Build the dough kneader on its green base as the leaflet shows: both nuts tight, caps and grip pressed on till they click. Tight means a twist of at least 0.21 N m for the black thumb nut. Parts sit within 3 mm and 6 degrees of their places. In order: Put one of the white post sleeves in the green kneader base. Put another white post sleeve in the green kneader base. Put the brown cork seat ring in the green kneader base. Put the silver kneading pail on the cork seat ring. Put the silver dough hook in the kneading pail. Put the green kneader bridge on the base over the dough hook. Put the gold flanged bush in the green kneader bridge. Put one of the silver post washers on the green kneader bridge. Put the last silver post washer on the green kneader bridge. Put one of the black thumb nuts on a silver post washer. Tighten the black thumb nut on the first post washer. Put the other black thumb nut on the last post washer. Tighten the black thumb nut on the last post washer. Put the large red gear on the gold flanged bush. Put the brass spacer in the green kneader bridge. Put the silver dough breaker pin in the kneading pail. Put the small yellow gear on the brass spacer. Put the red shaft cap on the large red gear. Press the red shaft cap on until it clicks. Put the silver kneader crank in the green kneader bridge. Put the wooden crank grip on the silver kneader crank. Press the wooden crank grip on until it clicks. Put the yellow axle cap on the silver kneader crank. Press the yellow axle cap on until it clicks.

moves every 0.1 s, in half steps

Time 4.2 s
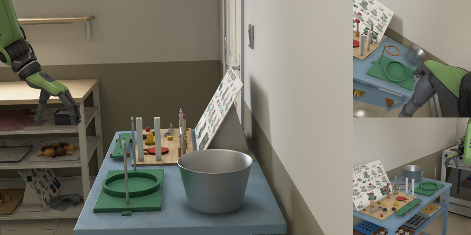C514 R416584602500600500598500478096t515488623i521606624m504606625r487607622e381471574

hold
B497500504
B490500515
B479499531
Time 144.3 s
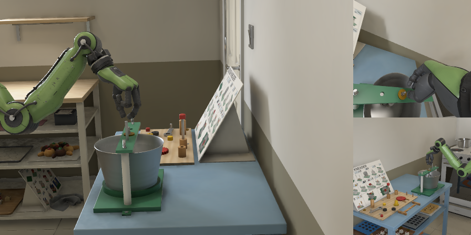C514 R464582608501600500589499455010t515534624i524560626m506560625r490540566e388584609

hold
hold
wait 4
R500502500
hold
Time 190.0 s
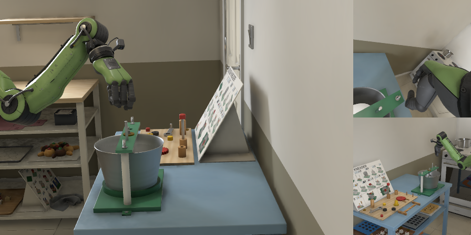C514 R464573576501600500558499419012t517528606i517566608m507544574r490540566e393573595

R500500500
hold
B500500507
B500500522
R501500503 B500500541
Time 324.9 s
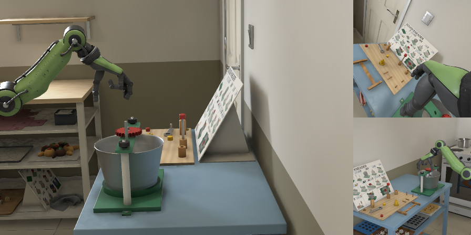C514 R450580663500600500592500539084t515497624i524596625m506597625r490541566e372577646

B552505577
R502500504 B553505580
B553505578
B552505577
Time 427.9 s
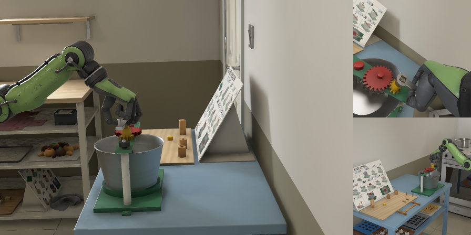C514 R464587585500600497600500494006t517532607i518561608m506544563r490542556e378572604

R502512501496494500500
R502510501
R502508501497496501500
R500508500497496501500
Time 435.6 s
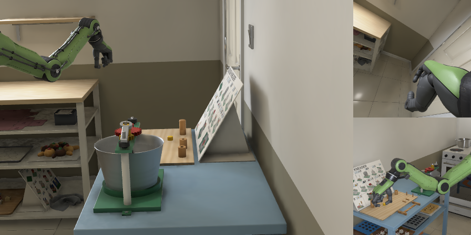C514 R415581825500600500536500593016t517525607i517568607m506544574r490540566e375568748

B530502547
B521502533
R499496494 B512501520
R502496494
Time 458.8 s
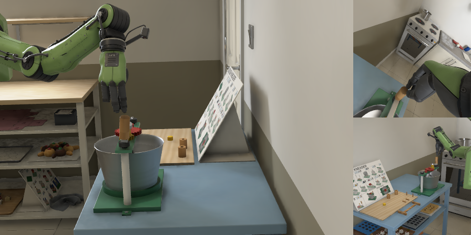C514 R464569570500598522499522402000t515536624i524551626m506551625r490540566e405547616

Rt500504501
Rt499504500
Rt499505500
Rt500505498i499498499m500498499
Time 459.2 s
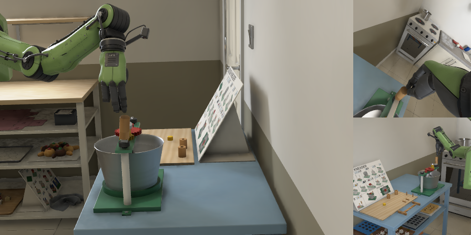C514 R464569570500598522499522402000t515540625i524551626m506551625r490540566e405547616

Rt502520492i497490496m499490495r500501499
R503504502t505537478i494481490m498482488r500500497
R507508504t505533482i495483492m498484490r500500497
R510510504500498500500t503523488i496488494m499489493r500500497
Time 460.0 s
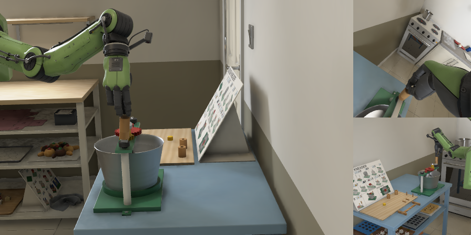C514 R466573571500597522500522403000t515543622i525550625m505549625r490540559e405547617

R496506502499506502500r500501499
R492506502499508502500r500501500
R490508501501508503500r500501501
R493514503501508503500r500500502
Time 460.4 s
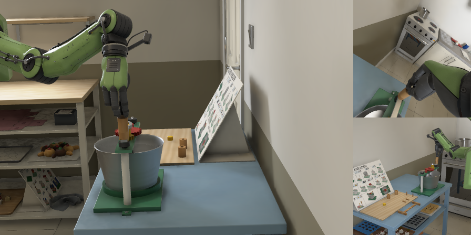C514 R465573571500598522495522403000t515542623i524550625m505550625r490541559e405548616

R500520504
Rr500500501
hold
hold
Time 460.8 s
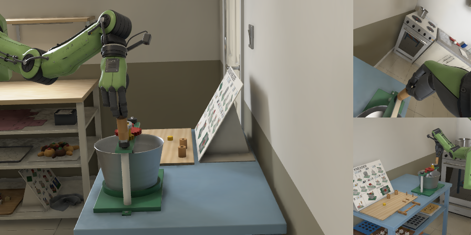C514 R464573571501598521493521402000t515542623i524549625m505550625r490541560e405549616

R507526507502502504500
R507532507i499500500m501500500
R506534509
Ri500501500
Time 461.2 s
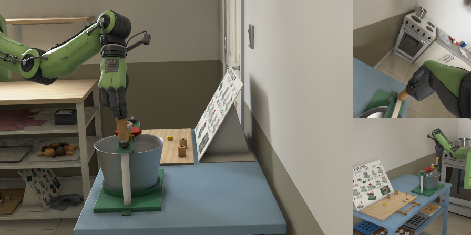C514 R464573570503598520492520402000t515541623i523549625m506549625r490541560e405549616

Rt502520491i498492496m499491495r500500501
Rt506538477i495482490m498482488r500500499
Rt508545467i492477486m498477483r500501498
R509538513503502507500t508541469m499479484
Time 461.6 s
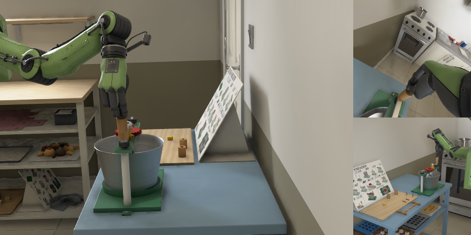C514 R465573570503598520492520402000t515549620i523547624m505547623r490542559e404549616

R509546515t508539471m498479485r500501497
R511548516
R511548516506500509500t508538470
hold
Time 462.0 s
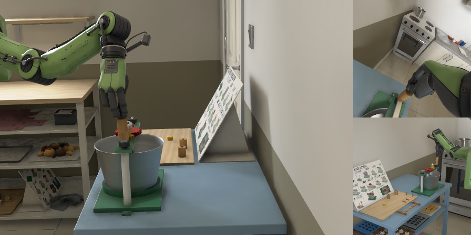C514 R464574570504598520490520403000t515550620i523546623m506547623r490543556e404550616

Rt507536472i494480489m498481486r500501498
R511546516t505530478i495484491m498484489
R507534514504496509500t503524484i497488495m498488493r500501498
R505520510505494508500t501517489i499491496m498491495r500501498
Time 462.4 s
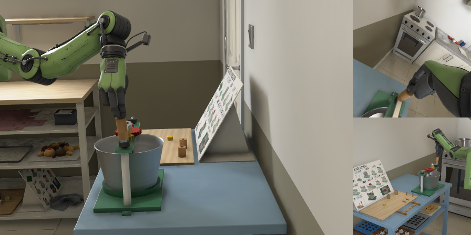C514 R464573570503598520491520402000t514547621i520549625m506547623r490544554e404549616

R505506508505492508500t501510493i502494498m498495498
R502494501504492505500t499503497i504497499m496500501r500501498
R500478496502490501500t497494500i500504502m496504503
R495464492501488498500t498493501r500500502
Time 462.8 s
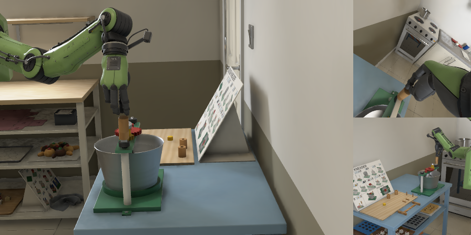C514 R465571570500598522497522402000t515546619i526550626m504548625r490544553e405548616

R494472494r500499504
R498488496i499500500r500498505
Rt501515494i496491497m500492495r500498505
Rt505534482i493481491m499483488r500499503
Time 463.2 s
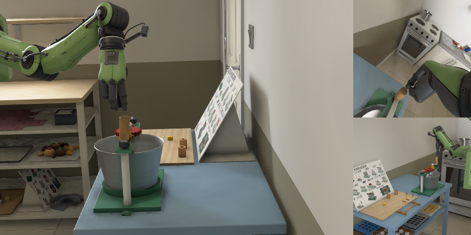C514 R464568569500597522500522403000t514546619i525548625m503548624r490542559e405546615

Rt500490503i500502501m502503501r500498508
R501500503t499489504
R502500504500498500500i503502500
Rt497492503
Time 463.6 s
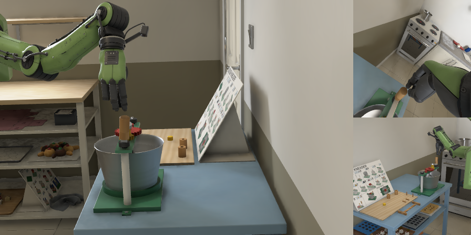C514 R464568570500597522500522403000t514539622i525552626m505552626r490540566e405546616

Rt499497501i500501500
R500500500i499500501m500499500
Rt501500501m501499500
R502490504497496498500t501492501i500512501m501512500
R509470513490486496500t501485501i500519500m501521499
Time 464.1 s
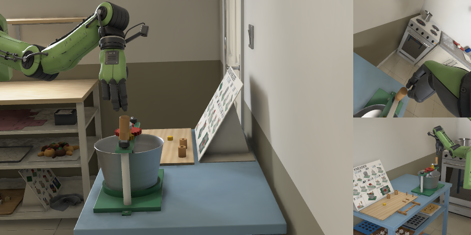C514 R465567570500598521502521402003t514536623i525554626m506553626r490540566e405546616

R519460526486476496500i500520500m500518499
R532470547484468495500i499510499
R541486559483466496500t501497501m500503500
R543496563483466496500
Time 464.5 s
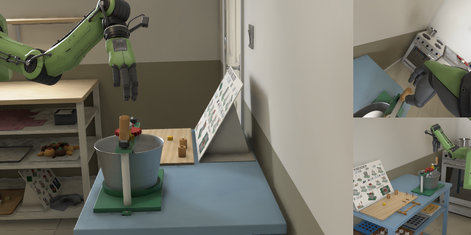C514 R470561578500599510522510403034t514522624i524572626m506571625r490540566e406550618

R541500562485466498500t501500500
R539500561487464499500
R541500566489464498500
R546498577494464498500
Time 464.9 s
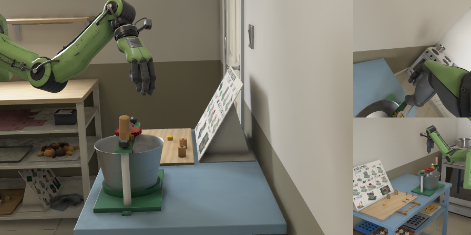C514 R479562590500600500546500411034t515522624i524571626m506572626r490540566e408556623

R550498589498464499500
R551498599500462500500
R547500604502462501500
R545500605502464501500
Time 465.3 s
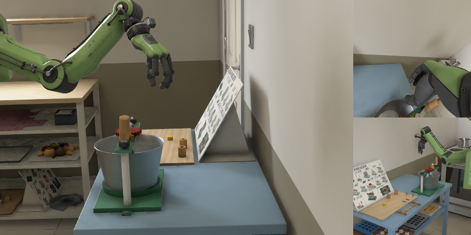C514 R488562610500600499568499427034t515522624i524571626m506572626r490540566e414559633

R541500607500464500500
R537498609501464498500
R534498610501466498500
R530498612500466500500
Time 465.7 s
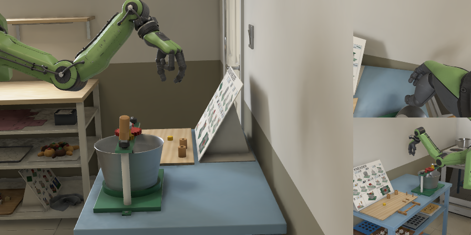C514 R496561632500600500585499447034t515522624i524571626m506572626r490540566e418560646

R525500613500466500500
R520498613500466500500
R516498612500466500500
R512500615500468500500
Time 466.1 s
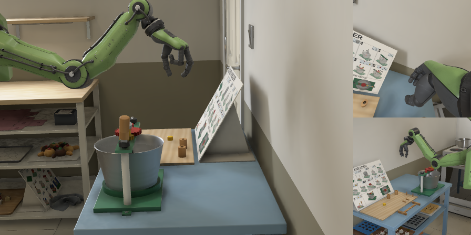C514 R500561655500600499595499470034t515522624i524571626m506572626r490540566e422561659

R509500615502468501500
R505500615500468500500
R499500616500468500500
R493500614500468500500
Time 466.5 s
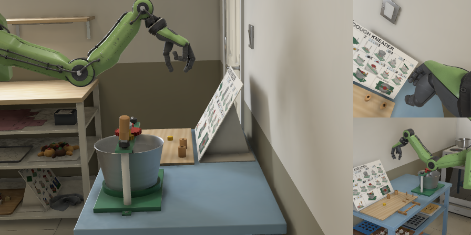C514 R501562679500600500600500493034t515522624i524571626m506572626r490540566e423562672

R491498615500468500500
R486500615500468500500
R482500614500468500500
R476502613500468500500
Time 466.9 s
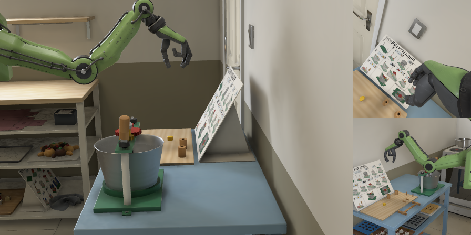C514 R498562702500600499599500516034t515522624i524571626m506572626r490540566e422561685

R472512610502470501500
R471530605502470501500
R473554590500474500500
R479580570500478500500
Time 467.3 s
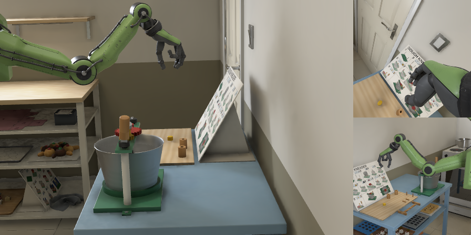C514 R493567723500600500593500537034t515522624i524571626m506572626r490540566e417565697

R485598545500486500500
R491608525500492500500
R496612510501496498500
R498614503
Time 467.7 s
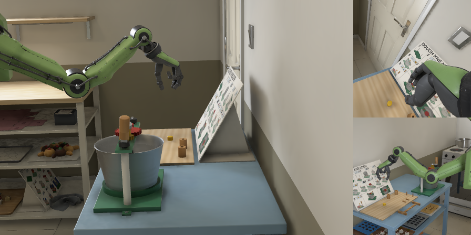C514 R491589730500600500590500544034t515522624i524571626m506572626r490540566e410577699

R500612500
R500612500
R500610500500502500500
R500600500
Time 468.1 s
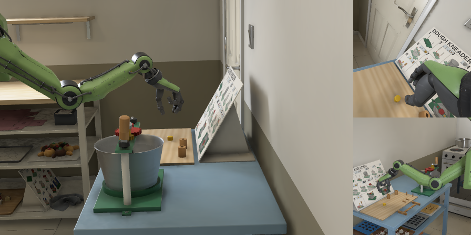C514 R491613730500600500590500544034t515522624i524571626m506572626r490540566e403586697

R501582498500502500500
R500560500
R500536500
hold
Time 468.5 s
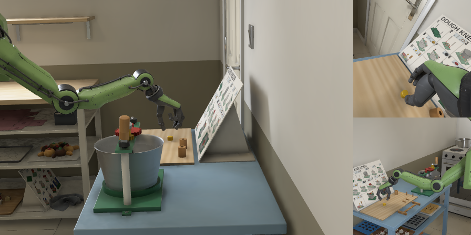C514 R491626730500600500590500543034t515522624i524571626m506572626r490540566e401589696

hold
hold
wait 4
R503500499
hold
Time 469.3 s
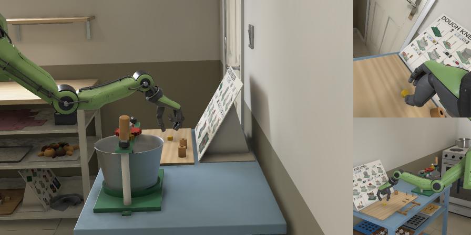C514 R491627730500600500590500543034t515522624i524571626m506572626r490540566e401589696

hold
hold
R500516500
R501534498500502500500
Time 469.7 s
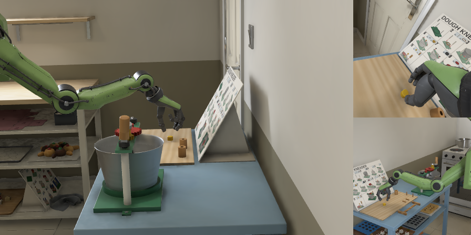C514 R491627730501600500590500543034t515522624i524571626m506572626r490540566e401589696

R501544498
R501538498
R500522500
hold
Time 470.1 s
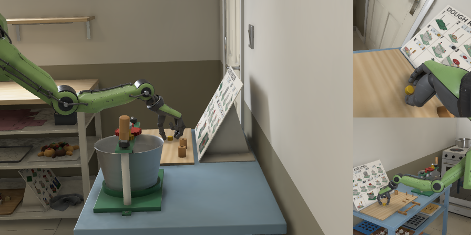C514 R491635730500600500591500542034t515522624i524571626m506572626r490540566e401590696

hold
hold
Rt500504501i500493500m500495500
Rt500504501
Rt500505500i500493500m500494500
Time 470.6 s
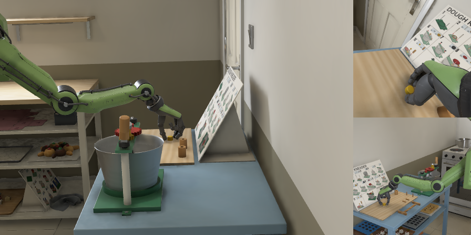C514 R491635730500600500591500542028t515525625i524567626m506568626r490540566e401590696

Rt500506500i499493500m500494500
Rt500506500i500493500m500494500
Rt500505500i500493500m500494500
Rt500500499i500498499m500494499
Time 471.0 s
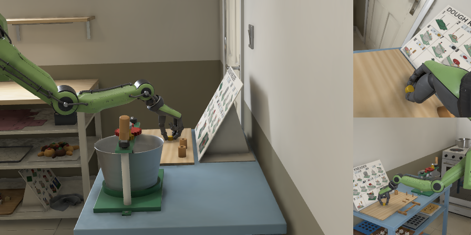C514 R491635730500600500591500542017t515529625i524561627m506561626r490540566e401590696

Rm500494500
Rt500507498i499495498m500499499
Rt501513498i499493499m500499499r500501498
Rt501514497i499493499m500499498r500500497
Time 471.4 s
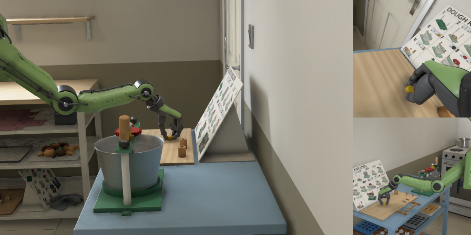C514 R491635730500600500591500542015t515529625i524559626m506560626r490540566e401590696

Rm500497498
Rt501510497i498492497m500495498r500500497
Rr500500497
hold
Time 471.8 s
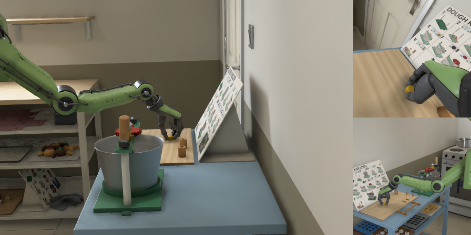C514 R491635730500600500591500542014t514530625i524559626m506559625r490540562e401590696

Rt502512497i499493498m500496498r500500497
hold
R500490500
R500474500t503512497m500497499r500501498
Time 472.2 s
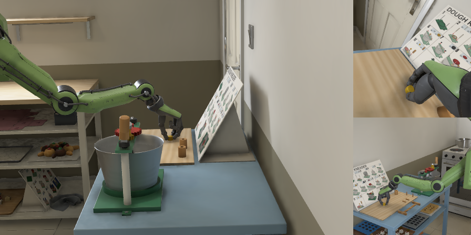C514 R491634730500600500591500542014t514530625i525559626m506559625r490540559e401590696

R500456500
R500442500
R499442502500498500500r500501499
R499452502
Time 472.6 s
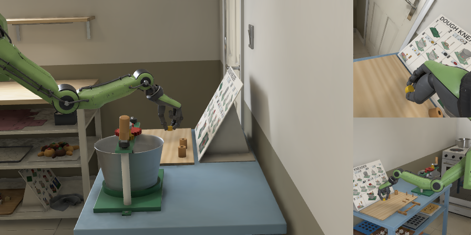C514 R491624730501600500591499543014t515530625i525559626m507560625r490541557e401589696

R500470500m499496498r500501499
R500486500r500501499
Rt502512497
Rt503513497i498492498
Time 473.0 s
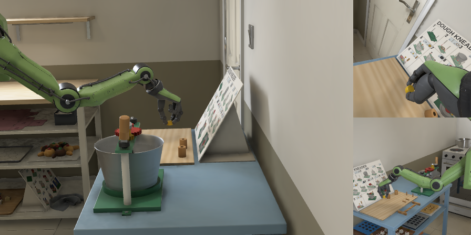C514 R491620730500600500590500543014t515530625i525559626m506559625r490543556e402588697

hold
Ri498491497 B500500495
Rt502513497m500496499 B500500481
R499500497 B500500462
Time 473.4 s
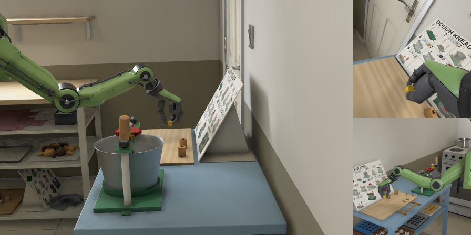C514 R491620727500600500591500541014t515530625i525559626m506559625r490543556e402588695

Rt502514496 B500500446
Rm500495498 B500500439
R499500497 B500500440
R500500500 B500500449
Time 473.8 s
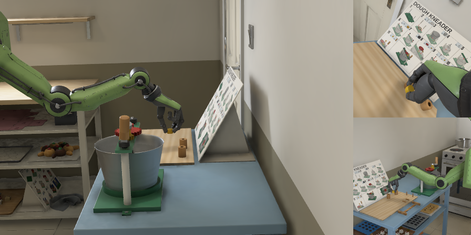C514 R492620697500600500597500526014t515530625i525559626m506559625r490543556e398588681

B500500465
R501500503 B500500485
R501500506
hold
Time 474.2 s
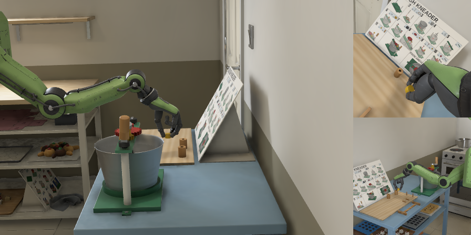C514 R490620686500600500598500519014t515530625i525559626m506559625r490543556e396588676

hold
hold
hold
hold
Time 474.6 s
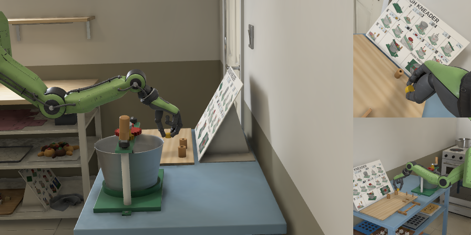C514 R490620687500600500598500520014t515530625i525559626m506559625r490543556e396588677

R500474500
R500444500
R500412500500498500500
R499398502
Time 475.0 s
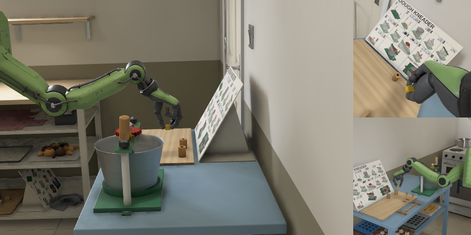C514 R490610687500600500598500520014t515530625i525559626m506559625r490543556e398585677

R501386498
R501386491500504500500
R499394471500510500500
R496406450501516503500
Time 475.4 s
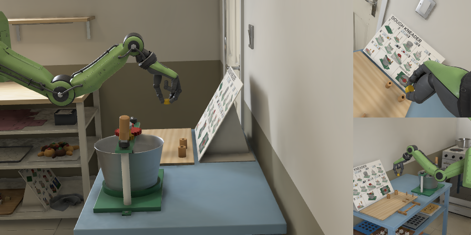C514 R491587684501600500598499517014t515530625i525559626m506559625r490543556e405576676

R496428424499522502500
R498450404500528500500
R493476391500534500500t503514496i497490497
R489490386500534500500
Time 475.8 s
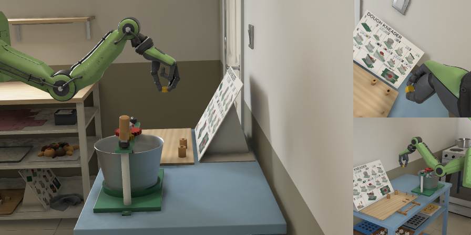C514 R490575666500600500600500498014t515530625i525559626m506559625r490543556e408572665

R485498386500534500500
R481500386500536500500
R475500387500536500500
R470500388500536500500
